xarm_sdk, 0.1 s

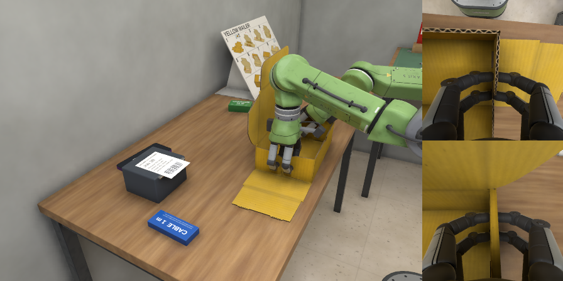R 576 -120 27, 67 -4 -74, 0 -100 6, 5, tips 19 -9 128, 18 11 129, -18 10 129, -18 -11 128. L 531 107 26, -2 1 -100, -1 100 1, 0, tips 18 10 129, 18 -5 129, -18 -6 129, -18 8 129. Base. Camera 322 805 512, 46 -75 -48, -87 -50 -5
right.set_servo_cartesian([575.7, -119.8, 27.1, 175.7, -41.7, 2.8])
right.set_gripper_position(31)
right.move_thumb(18.8, -9.4, 128.3)
right.move_index(18.4, 11.2, 128.8)
right.move_middle(-18.4, 10.1, 129.0)
right.move_ring(-18.4, -11.0, 127.6)
left.set_servo_cartesian([530.7, 107.4, 26.1, 179.6, -0.9, -179.3])
left.set_gripper_position(0)
left.move_thumb(18.4, 10.0, 129.3)
left.move_index(18.4, -4.6, 129.2)
left.move_middle(-18.4, -6.4, 129.2)
left.move_ring(-18.4, 8.4, 129.2)
base.move(0.0, 0.0, 0.0)

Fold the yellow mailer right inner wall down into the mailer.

right.set_servo_cartesian([573.2, -118.6, 5.0, 175.7, -41.8, 3.2])
right.set_gripper_position(0)
right.move_thumb(18.8, -1.4, 123.3)
right.move_index(18.4, -5.8, 118.8)
right.move_middle(-18.4, -5.9, 119.0)
right.move_ring(-18.4, 1.0, 120.6)
left.set_servo_cartesian([529.3, 107.6, 23.0, 179.6, -1.4, -179.4])
left.move_thumb(18.4, 5.8, 127.0)
left.move_index(18.4, 2.4, 125.0)
left.move_middle(-18.4, 1.3, 125.5)
left.move_ring(-18.4, 0.0, 125.5)
base.move(0.1, 0.0, 0.0)
